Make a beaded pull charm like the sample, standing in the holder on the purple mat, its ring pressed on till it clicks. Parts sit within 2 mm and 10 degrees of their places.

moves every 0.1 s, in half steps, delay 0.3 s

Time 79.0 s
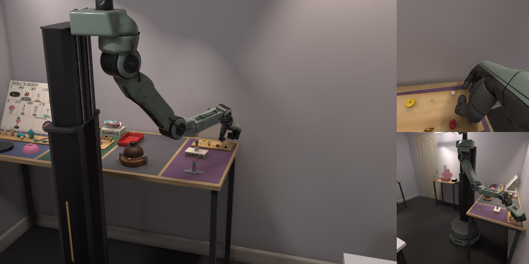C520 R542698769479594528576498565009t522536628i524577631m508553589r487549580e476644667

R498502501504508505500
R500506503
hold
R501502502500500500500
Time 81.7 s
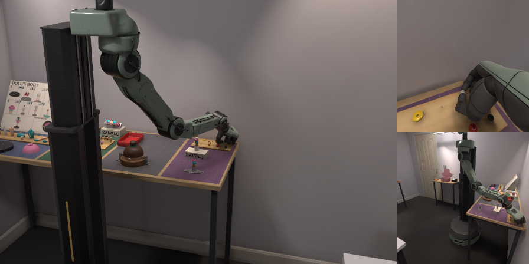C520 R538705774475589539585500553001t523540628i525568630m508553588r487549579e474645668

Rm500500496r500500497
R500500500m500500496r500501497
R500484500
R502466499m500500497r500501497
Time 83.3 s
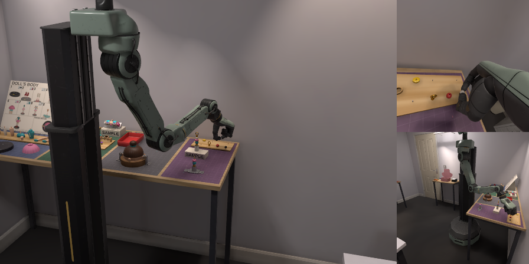C520 R534692752496599513580495560000t522541628i525567631m508554577r487551569e462656656

R484504428470492478500
R484504428470490478500
R483504430471490477500
R482506428473492478500
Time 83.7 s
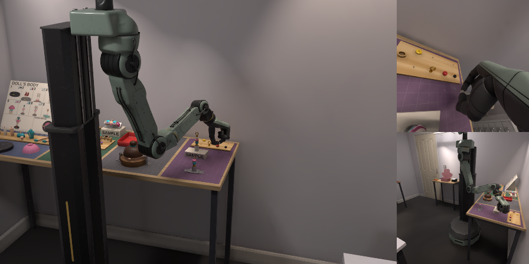C520 R531692734515599492574494567000t522542628i525567631m508554576r487552568e454661649

R483506430473492478500
R485508433473492478500
R487514444477494480500
R489522460480494485500
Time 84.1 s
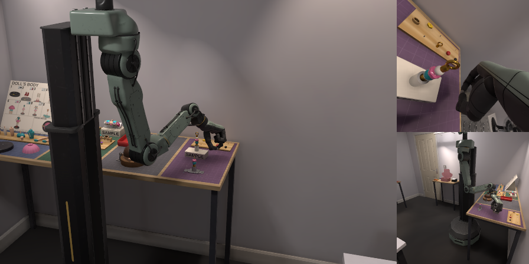C520 R529693717533591474569497573000t522542628i525567631m508554576r487552568e446665639

R495534474487496490500t501505498
R498544481t500503499i500496499
R498544491i500497499m500500502r500499502
R500536497m500499503r500499503
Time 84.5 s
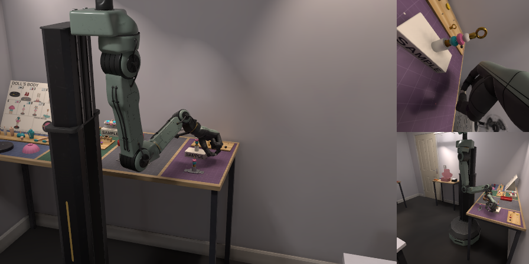C520 R526695704547579461564500577000t522542628i525567631m508554576r487552568e439667630

R500524500m500499503
R500512500m500499503r500499502
hold
Rt501503499i501498499m500500501r500500501
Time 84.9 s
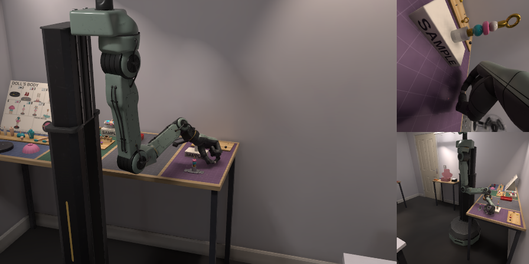C520 R526704702549577459564500577000t522541629i524568632m508554578r487551569e437667627

Rt500501500i500499500m500500499r500501500
Rt500499500i500501500r500501499
hold
Rt500499499
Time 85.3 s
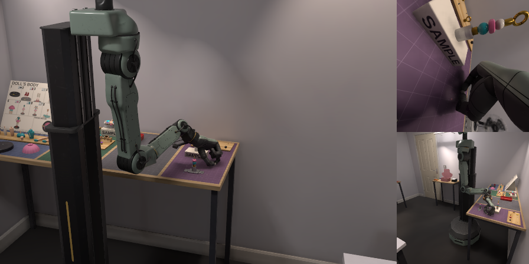C520 R526705702549577460564500577000t522541629i524568631m508553580r487550571e437667627

Ri500502500
Rt500497499i499504500
Rt500493501i498510500m500500503r500499503
R500502500t500494501i498511500m500500506r500498506
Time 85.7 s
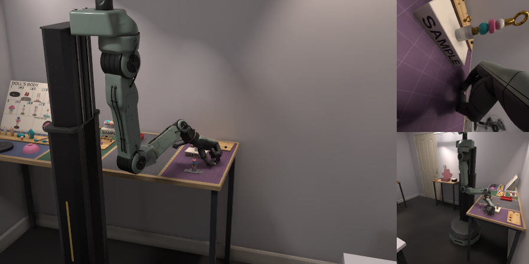C520 R526705702549577460564500577002t522539629i524568631m508553579r487551570e437667627

Rt500497500i498510500m500500507r500499506
Rt500501500i499506500m500500506r500499506
Ri500501500m500500505r500499504
Rt500502499i500498499
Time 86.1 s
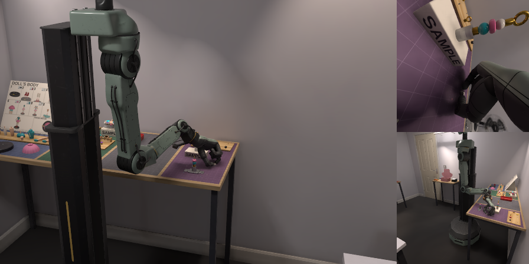C520 R526705702549577460564500577011t522534629i523576630m508552582r487550573e437667627

Rt501503498i501495499m500500499r500500499
Rm500500496r500500496
hold
Rt500502500i500498500m500500496r500500496
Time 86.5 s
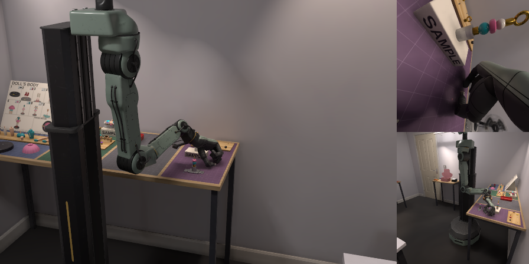C520 R526706702549577460564500577012t522535629i523580630m508552589r487548579e437667627

Rt500503500i500497500m500500496r500500497
Ri500497499m500500496r500500497
Rt500497501i500502501m500500506r500500506
hold
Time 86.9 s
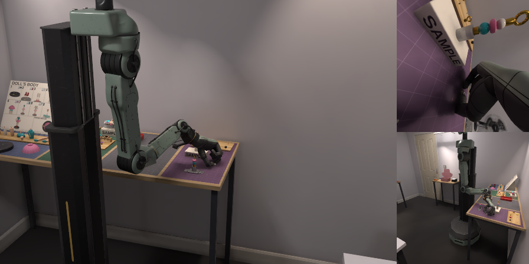C520 R526706702549577460564500577008t523537627i524576629m508552585r487548575e437667627

hold
hold
R500488500
R500476500501500502500i499501501
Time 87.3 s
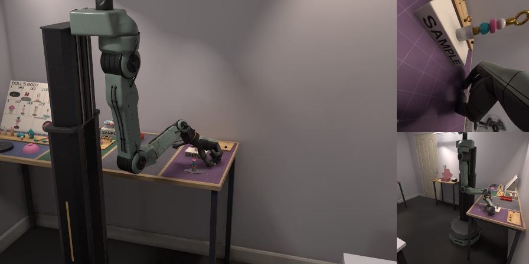C520 R526706702549577460564500577008t522537628i524576630m508552587r487548578e437667627

R500478500504498505500
R502488499506496511500
R502492499508494514500
R502494499510492515500
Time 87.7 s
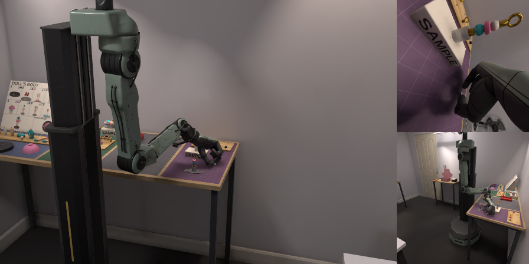C520 R526704702549578460564500577010t523536628i524577630m508552589r487548580e437667627

R502496499508490517500
R503496498510490515500
R503496498510492515500
R502496499510492515500
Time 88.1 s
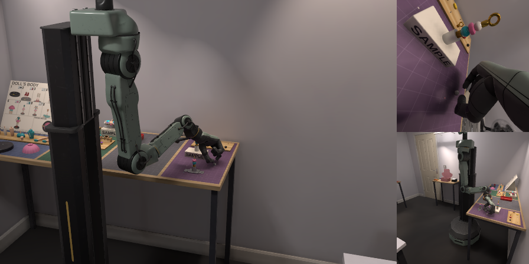C520 R526701702543583466561501580010t523536628i523578631m508552589r487548580e437667626

R503496500511492517500
R503496498509492518500
R503496498508492517500
R504496499510492515500
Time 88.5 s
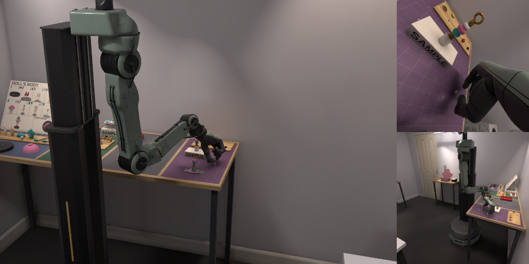C520 R526701702535590474554503584010t523536628i523578631m508552589r487548580e439667626

R503496498510492515500
R502498499510492515500
R502498499511490517500
R504496499509490518500
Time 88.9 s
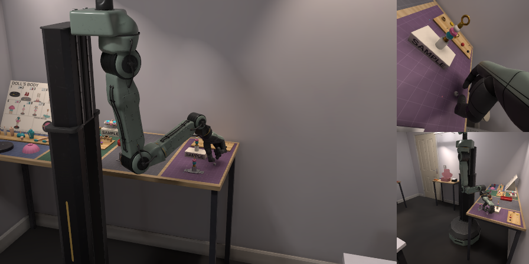C520 R526700702523596484548503588010t523536628i523578631m508552589r487548580e441667627

R504496499508492517500
R503498498510492515500
R503498498508494514500
R502498499506496511500
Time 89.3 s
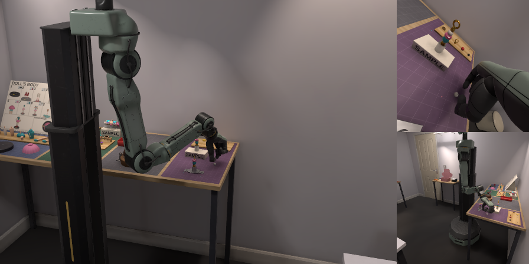C520 R526699702512599493541502591010t523536628i523578631m508552589r487548580e445666629

R500500500503496508500
R500500500
hold
hold
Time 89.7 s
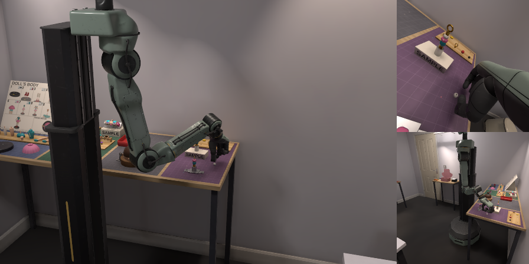C520 R526699702502600499536500593010t523536628i523578631m508552589r487548580e449666629

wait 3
R498514501
R497528502
R497532502
R497530502t500501500i501498499
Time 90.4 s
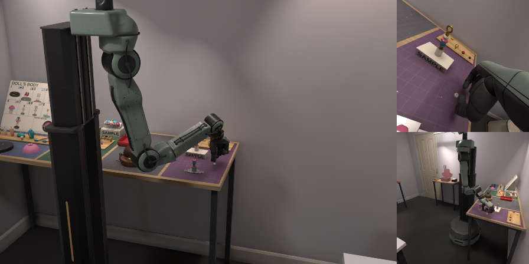C520 R526699702500600499535501594010t523536628i523578631m508552589r487548580e450666630

R498524501t500505500i501494499
R499516498i501495500
R499508498i500495500
Ri500496500
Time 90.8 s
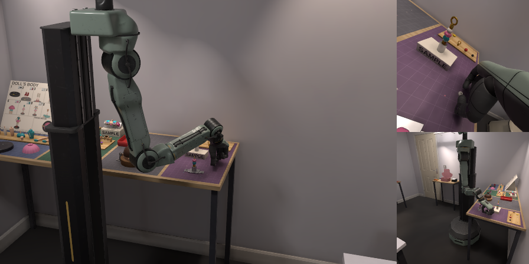C520 R526705703500600499535501594010t523536628i523577631m508552589r487548580e448666629

Ri500496500
Rt499501500i500496501
Rt500499499i500499500
Rt500502498i500499499m500500497r500500497
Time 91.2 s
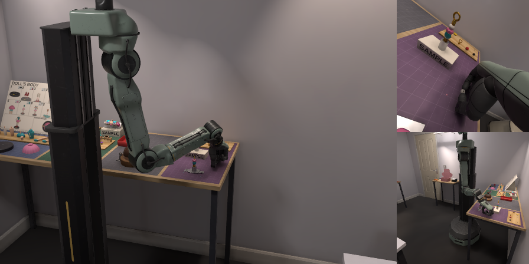C520 R526707703500600500535500594002t523540628i524571630m508552589r487548580e448666629

R499506498t501504498i501497498m500500496r500500496
hold
Rt501505499i501496499m500500496r500500496
Rm500500496
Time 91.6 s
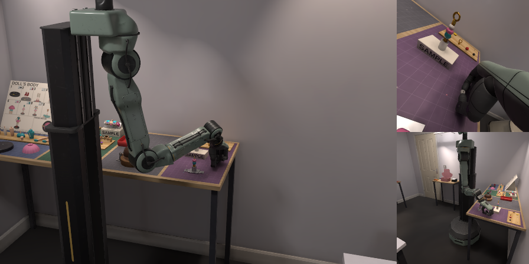C520 R526707703500600500535500594002t522540628i524569630m508552589r487548579e448666629

Ri500496499m500500496r500500497
R499500498i500495499m500500496r500501497
R499488498t501505499m500500496r500501497
R499470498t501504499i501496499r500501497
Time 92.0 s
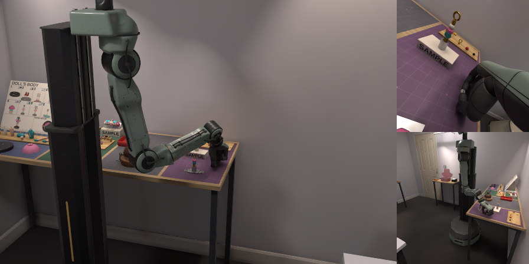C520 R526707703500600500535500594000t522542628i525569629m508553583r487549574e448666629

R495446497t500503499i500498499m500501497r500501497
R486432488t500502499i500499499m500501500r500501499
R465436472r500501501
R447444455t501503499i501497499
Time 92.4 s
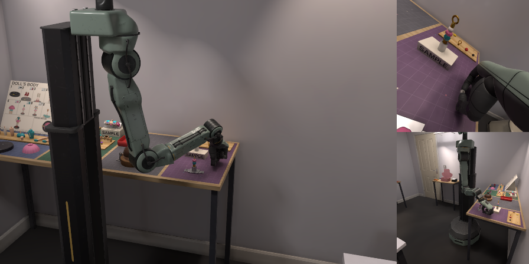C520 R526704703500600500535500594000t523542629i525568630m508553578r487550570e448666629

R438450447r499500500
R435452447t501504498i501496498m500500499r500500498
R441458450500502503500t501505498i500496498m500500498r500501498
R447466455i500495498r500501498
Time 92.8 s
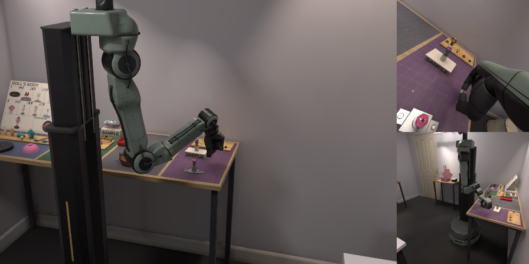C520 R519690697501600500535500594001t522541629i524569630m508554578r487551570e444667626

R461482467
R476496479t501506498i501495498
R488506491t501505498
R496508498t501503499i501497499
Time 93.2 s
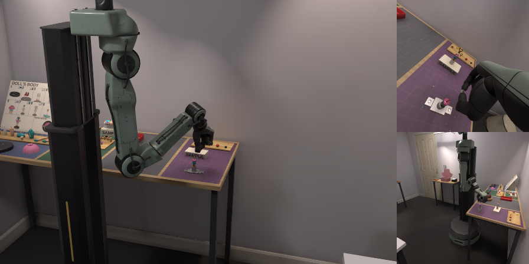C520 R506681686501600500536499593000t522542628i525568630m508554577r486552568e434668620

Ri500498499m500500502r500499502
Rm500500503r500499503
hold
Rm500500502r500499502
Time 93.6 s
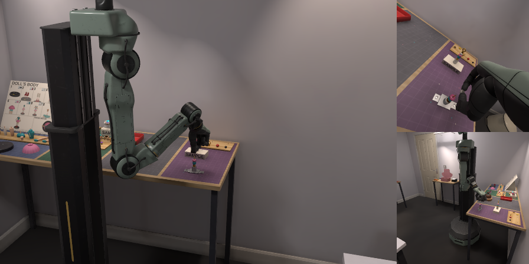C520 R502681683500600500536500593000t523542629i525568630m508554576r486552568e431668618

hold
hold
R497512500
R494522499
R494524499
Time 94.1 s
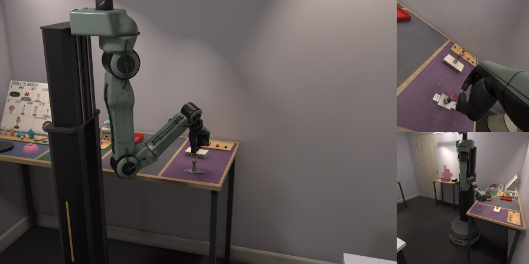C520 R502681683500600500536500593000t523542629i524568631m508553580r486550571e431668618

R497520500
R497518500
R500516500
R500518500
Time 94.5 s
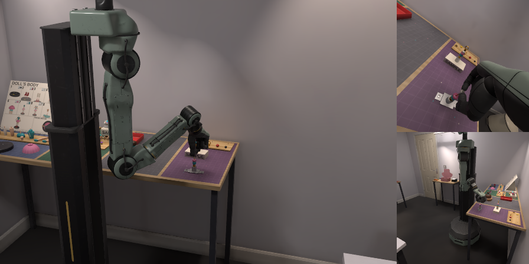C520 R501685683500600500536500593000t523542629i524568631m508553580r486550571e429668617

R500520500
R500514500
hold
hold
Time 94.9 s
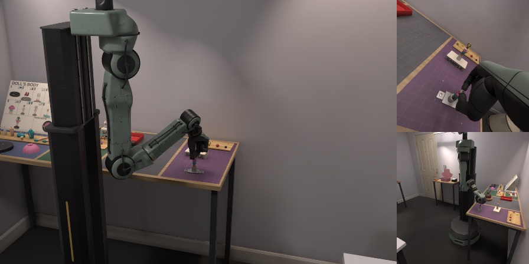C520 R501690683500600500536500593000t523542629i524568631m508553580r486550571e427668616

hold
R500502500t500501499i500498499
Rt499500500i500499500
R500502500t500499500i500501500
hold
Rt501499500i500502500
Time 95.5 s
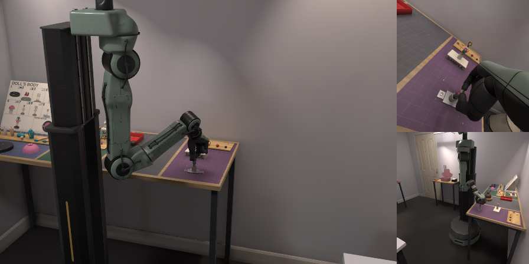C520 R501691683500600500536500593000t523542629i524568631m508553580r486550571e426668616

Rt501499500
Rt500495500i499505499
Ri499505500m500499505r500499504
Rt499497500m500499506r500499506
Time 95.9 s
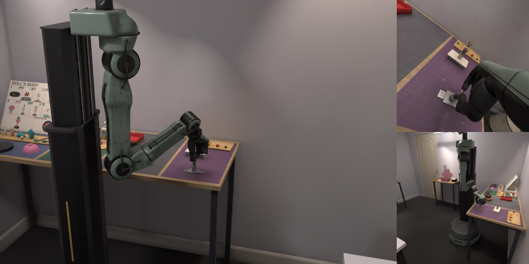C520 R501691683500600500536500593002t523540629i524570631m508553580r486550571e426668616

Rt499500500m500500507r500499506
R500498500t500501500m500500505r500500505
R500482500r500500503
R501464502m500500502
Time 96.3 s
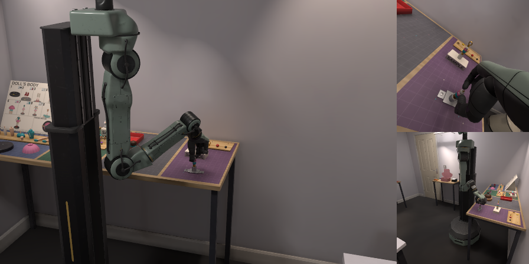C520 R501691683500600500536500593009t523536629i524575631m508552584r486549574e426668616

R508450514
R519448534
R534472560502500499500
R544500579504500499500
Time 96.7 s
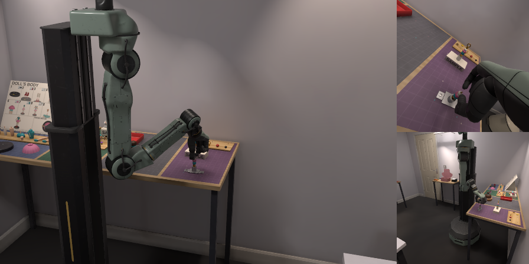C520 R501688683500600500536500593008t522537629i524575631m508552589r486549579e427668616

R548510587
R548512590504500499500
R542512592506500498500
R537512593506500498500
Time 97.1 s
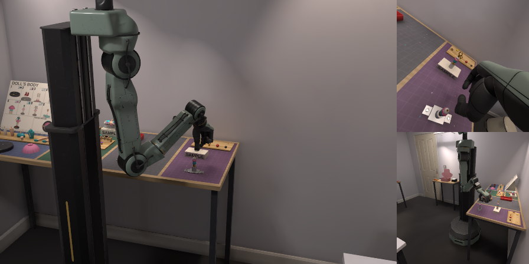C520 R508681695500600501536499593008t523537629i524575631m508553589r486549579e439667624

R531512595506500498500
R524512598506500498500
R517512599506500498500
R511512601506500498500
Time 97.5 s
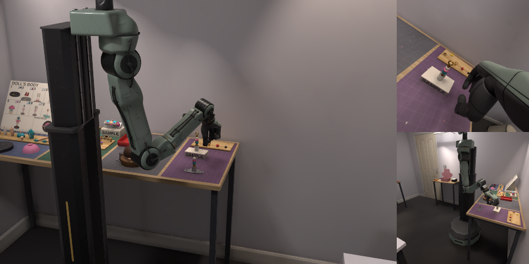C520 R516683713500600503536497593008t523537629i524576631m508553589r486549579e451665635

R505512600506500498500
R502514597506500498500
R502516587
R500518574504500499500
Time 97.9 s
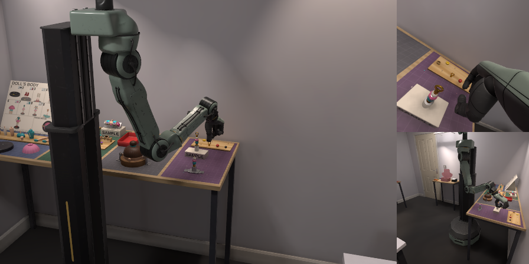C520 R521686738501600506536494593008t523537629i524576631m508553589r486549579e459660646

R500524548504500499500
R502528522
R499522506
R500512500
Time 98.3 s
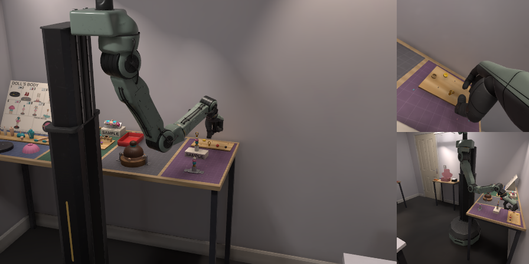C520 R522689757501600508535492593008t523537629i523576631m508553589r486549579e463655658

hold
hold
hold
hold
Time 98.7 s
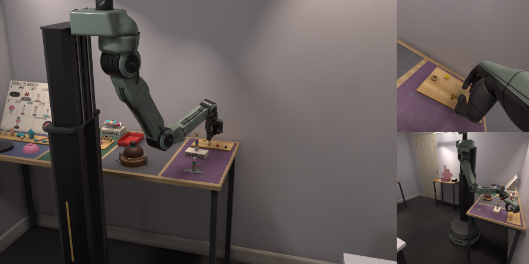C520 R522694760501600509535491593008t523537629i523576631m508553589r486549579e463654659

hold
R493514501
R488526501500502500500
R491532502
R496532501t499501500i500498500
R497526500t500504500i501495500
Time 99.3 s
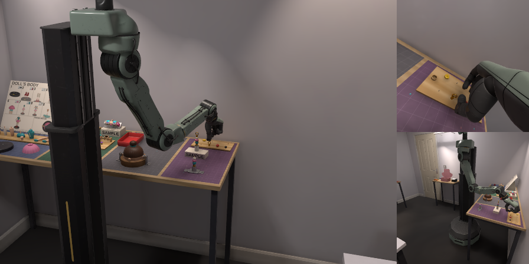C520 R521695761502600510536491593008t523537629i523576631m508553589r486549579e462655658

R499518498i501495500
R500508500i501495500
Rt500503500
hold
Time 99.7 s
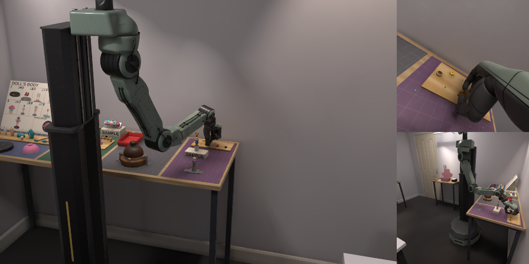C520 R520702761501600509536491593006t522538629i524574631m508553589r486549579e461656657

Rt500503500i500498500
Rt500504500i500495500
Rt500504500i500495500
Rt500504500i501495500
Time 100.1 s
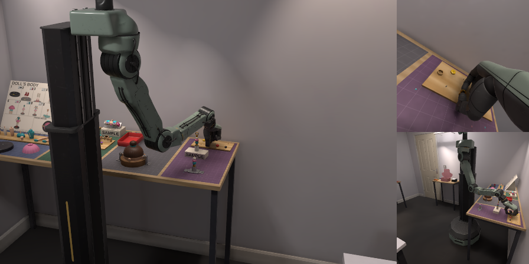C520 R520703761502600509536491593000t522542629i525569631m508553589r486549579e461656657

Rt500500499i500499499
Rt500503498i501497498m500500499r500500499
Rt500503497i500496497m500500497r500500497
Rt501504498i501496498m500500496r500500496
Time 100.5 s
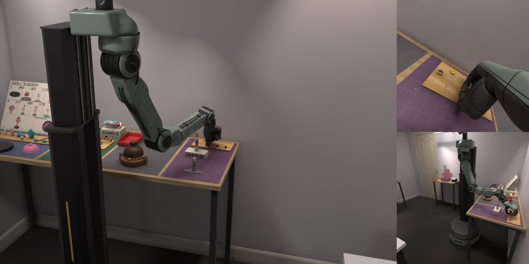C520 R520703761502600510536491593000t522545630i525565632m508553589r486549579e461656657

Rt501504498m500500496
R500498500t501504499i501496498m500500496r500500497
R500484500t501505498i501495497m500500496r500500497
R500464497i501494497m500500496r500500497
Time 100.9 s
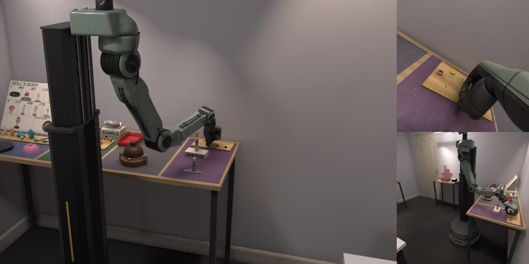C520 R520703761502600509536491593000t522546628i525564630m508553587r486549577e461656657

R500444487t501506497m500500496r500501497
R501438472i501493496m500500496r500501497
R502452440
R502470412t501507497m500501497r500501497
